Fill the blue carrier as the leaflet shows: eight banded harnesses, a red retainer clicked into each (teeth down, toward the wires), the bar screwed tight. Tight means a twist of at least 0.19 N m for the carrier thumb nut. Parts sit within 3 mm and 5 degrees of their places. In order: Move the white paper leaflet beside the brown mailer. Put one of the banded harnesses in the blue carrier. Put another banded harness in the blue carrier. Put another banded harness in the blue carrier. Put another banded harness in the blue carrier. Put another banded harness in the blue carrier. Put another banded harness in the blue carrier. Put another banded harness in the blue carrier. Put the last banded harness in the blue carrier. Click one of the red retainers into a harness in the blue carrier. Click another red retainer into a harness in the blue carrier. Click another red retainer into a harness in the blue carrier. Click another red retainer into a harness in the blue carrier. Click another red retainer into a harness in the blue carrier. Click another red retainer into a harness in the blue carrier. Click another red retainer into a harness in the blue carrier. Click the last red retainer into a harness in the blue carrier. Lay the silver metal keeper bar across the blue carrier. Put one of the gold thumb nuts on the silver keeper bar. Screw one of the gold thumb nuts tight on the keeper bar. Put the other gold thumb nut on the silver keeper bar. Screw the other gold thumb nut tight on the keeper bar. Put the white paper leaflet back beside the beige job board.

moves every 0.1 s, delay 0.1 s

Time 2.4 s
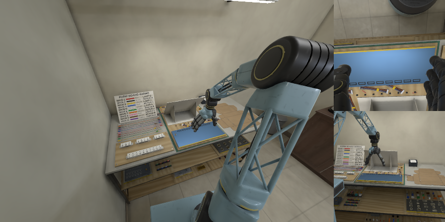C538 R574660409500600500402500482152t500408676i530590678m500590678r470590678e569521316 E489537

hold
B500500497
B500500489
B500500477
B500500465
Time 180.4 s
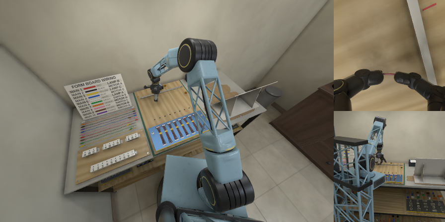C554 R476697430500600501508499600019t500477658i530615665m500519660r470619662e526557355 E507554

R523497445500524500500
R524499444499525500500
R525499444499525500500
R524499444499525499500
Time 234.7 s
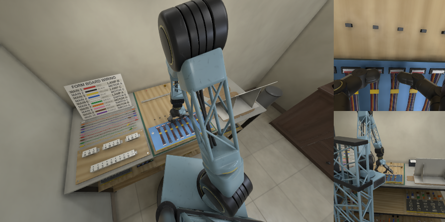C554 R520698372509600504591490541032t500469663i530619662m500524661r470625657e510526316 E507554

R477497541497473502500
R473500547497471502500
R473500549497470502500t500502498
R473499549498469502500
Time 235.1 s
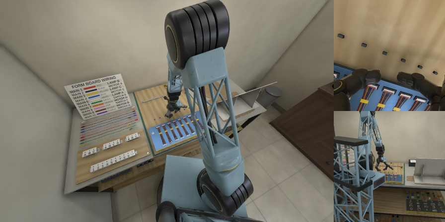C554 R511696387506600503570494571028t500473659i530619662m500524660r470625657e513529323 E507554

R473500550498468501500
R472500550497467501500
R472500549497466501500
R473501549497466500500
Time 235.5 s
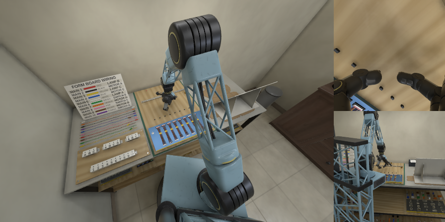C554 R500696407504600500532498595027t500474658i530619662m500524660r470625657e515538335 E507554

R473501549497466500500
R471501549497467499500
R472500549498468499500
R472500548499468499500
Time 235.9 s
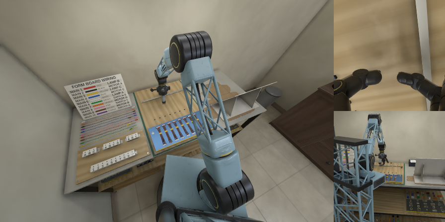C554 R489697427505600497485504599027t500474658i530619662m500524660r470625657e516551347 E507554

R473500548499469499500
R474501544499471498500
R477503539499473498500
R484505527500474498500
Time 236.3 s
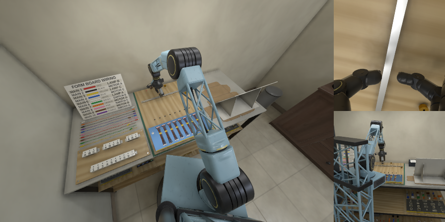C554 R478697446509600496445508583027t500474658i530619662m500524660r470625657e514568358 E507554

R491507516500477498500
R496505506501486499500
hold
hold
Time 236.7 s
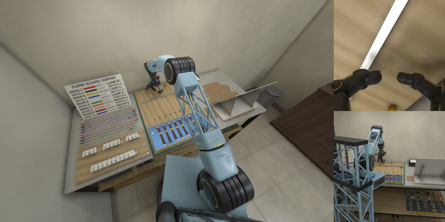C554 R474699454513599498422511562027t500474658i530619662m500524660r470625657e512578362 E507554

R501499500500500500500
hold
hold
hold
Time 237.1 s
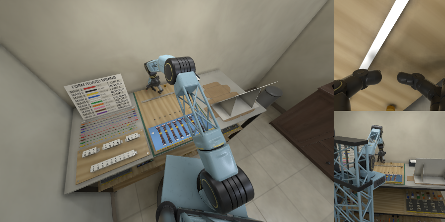C554 R474699454513599499422511562027t500474658i530619662m500524660r470625657e512577362 E507554

R496502500
R493504500
R493508499
R497509499r500502498
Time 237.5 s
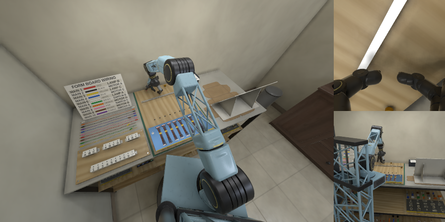C554 R472700454513599499422511562027t500474658i530619662m500524660r470623658e511578362 E507554

Rr500502498
R500502500r500502497
Rr500502498
hold
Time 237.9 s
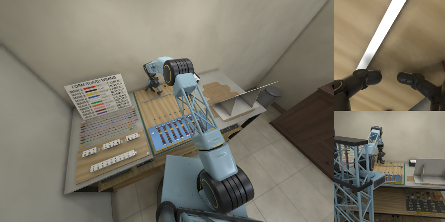C554 R472702454513599499422511562027t500474658i530619662m500524660r470624657e510580363 E507554

hold
R500501500
Rr500502498
hold
R500501501i500506494
Ri500507494
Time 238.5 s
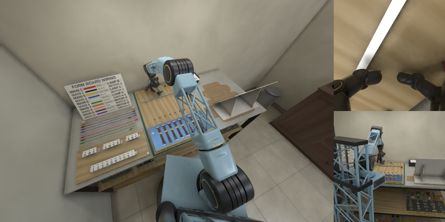C554 R472702453512599499422510562027t500474658i530619662m500524660r470624657e510580363 E507554

Ri500507493r500502499
Ri500506494
Ri500503497r500503498
R500501500i500504496r500503497
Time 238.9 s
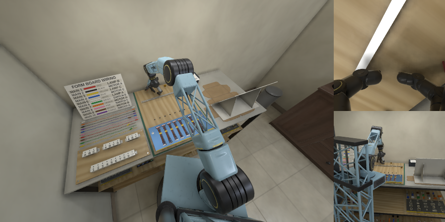C554 R472703454512599499422510562027t500474658i530622659m500524660r470624658e510580363 E507554

Rr500504496
R500501500i500504496r500500499
Rr500500499
Rr500506495
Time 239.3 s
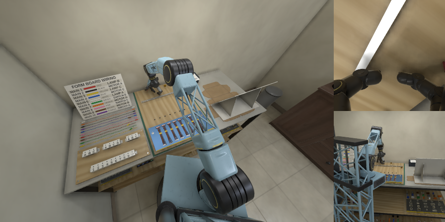C554 R472703454512599499422510562027t500474658i530622659m500524660r470623659e510580363 E507554

Ri500505495r500506495
hold
R503500498i500506495r500502498
R507500495r500502498
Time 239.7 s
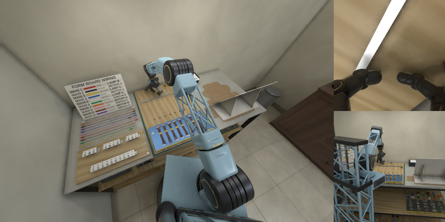C554 R472703453512599499422510562027t500474658i530623659m500524660r470624658e510580363 E507554

R513500491i500501499r500501499
R516499488
R514499489i500498502r500499500
R510499492
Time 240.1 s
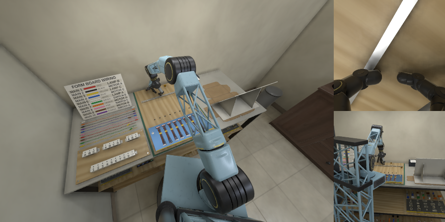C554 R476703450513599499422511562027t500474658i530626656m500524660r470625656e512576362 E507554

R506499496
R503497498r500501500
R500493500r500500501
R499491500r500500501
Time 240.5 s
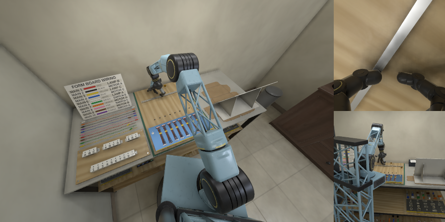C554 R479703448513599499422510562027t500474658i530625657m500524660r470625656e514572361 E507554

hold
hold
hold
Rr500502498
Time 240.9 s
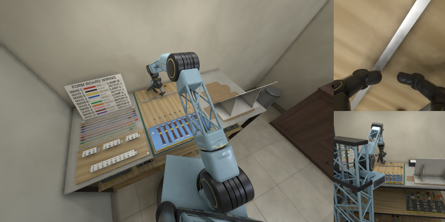C554 R478700448513599499422511562027t500474658i530625657m500524660r470623658e514571360 E507554

hold
R499499500500493500500
R497500501500481501500
R493500503500470502500
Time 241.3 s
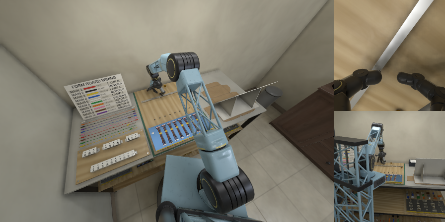C554 R478700448513599499418511557027t500474658i530625657m500524660r470623659e514571360 E507554

R488501505500464503500
R482502508500461503500
R476502510499458503500
R472502512499456503500
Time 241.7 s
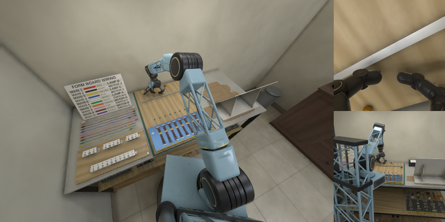C554 R472701451508600504401508509027t500474658i530625657m500524660r470623659e518572362 E507554

R469503514499455502500
R468503515498456502500
R469503514498456502500
R474504512498457502500
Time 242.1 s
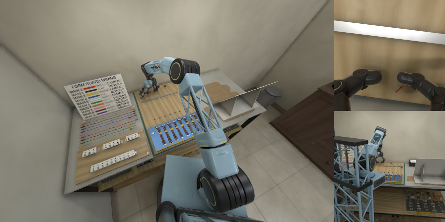C554 R460702456503600504414504449027t500474658i530625657m500524660r470623659e519582367 E507554

R479504510498459501500
R485505507498462501500
R491506504498465500500
R497505502499474500500
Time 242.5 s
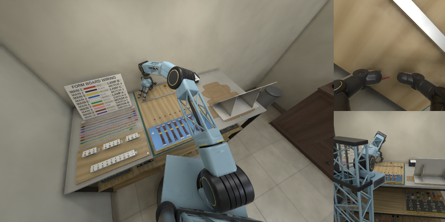C554 R452704460500600500455500411027t500474658i530625657m500524660r470623659e516596370 E507554

R498502501500487500500
R500501500
hold
hold
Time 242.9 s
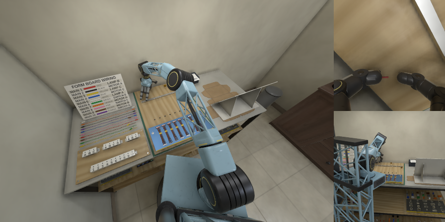C554 R451705460500600500471500404027t500474658i530625657m500524660r470623659e516599371 E507554

R505498503501503500500
R511494506502507499500
R521489512505513497500
R528485517507519494500
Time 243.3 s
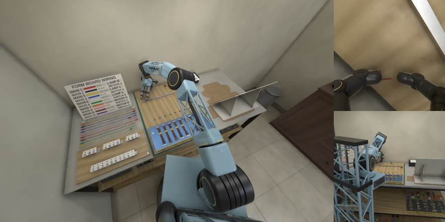C554 R454703462501600501465502406027t500474658i530625657m500524660r470623659e517598371 E507554

R536481522508524492500
R540480524508526491500
R539481524507525491500
R533484520506524491500
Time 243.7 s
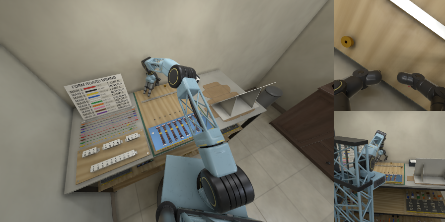C554 R469696471514599510437516424027t500474658i530625657m500524660r470623659e517592369 E507554

R523493515505519492500
R514500509503514493500
R506502504502507496500
hold
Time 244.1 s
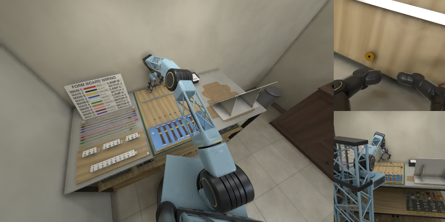C554 R478693476525596511423527442027t500474658i530625657m500524660r470623659e513596369 E507554

hold
hold
hold
R499504500
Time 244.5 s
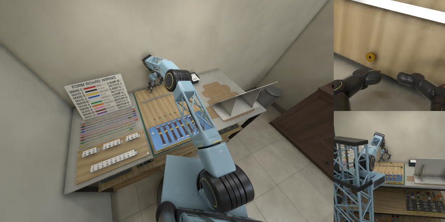C554 R478694476526596511423528443027t500474658i530625657m500524660r470623659e512597369 E507554

R497507501
R497511501
R498510501
hold
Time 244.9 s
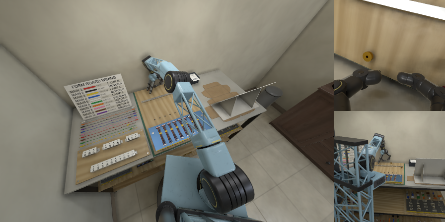C554 R477697477526596511423528443027t500474658i530625657m500524660r470623659e511600370 E507554

R500502500
hold
hold
Rr500503497
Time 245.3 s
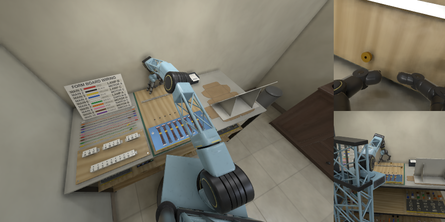C554 R477698477526596511423527443027t500474658i530625657m500524660r470623659e511601370 E507554

R500501499
hold
R500502500r500503496
hold
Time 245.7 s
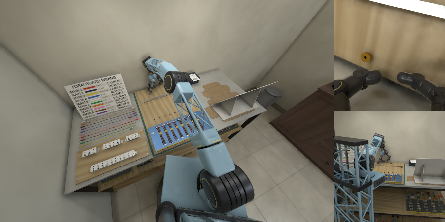C554 R477698477526596511423527443027t500474658i530625657m500524660r470623658e511601370 E507554

Rr500504496
R501500500500500499500r500504495
Rr500504495
Rr500504495
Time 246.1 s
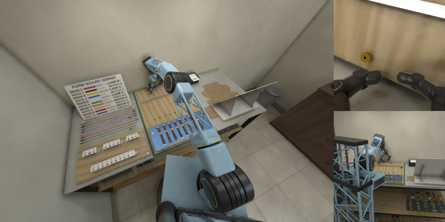C554 R477698477526596511423527443027t500474658i530625657m500524660r470623658e511601370 E507554

Rr500504494
Rr500504494
Rr500504494
Rr500505493
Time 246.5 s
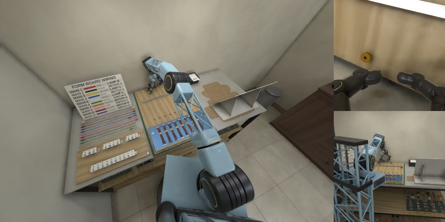C554 R477698477526596511423527443027t500474658i530625657m500524660r470624658e511601370 E507554

R500501499r500506492
R501501496r500507491
R502500493r500505493
R504499489r500505493
